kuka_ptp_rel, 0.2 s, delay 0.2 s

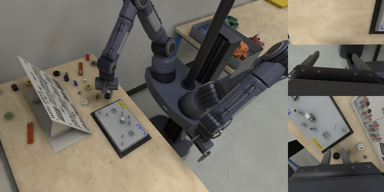R joints -17 37 -6 106 -23 44 -35, 443 -131 961, 0 0 -100, 90 -43 0, 32. L joints -10 -5 -35 138 -32 42 -2, 241 330 994, 0 0 -100, 0 -100 0, 110. Torso joints 583. Base. Camera 726 474 1791, -43 -48 -77, -84 52 15

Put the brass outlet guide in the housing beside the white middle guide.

R: PTP_REL {A1 3.06, A2 1.25, A3 -2.03, A4 -0.85, A5 0.83, A6 -1.82, A7 1.34}
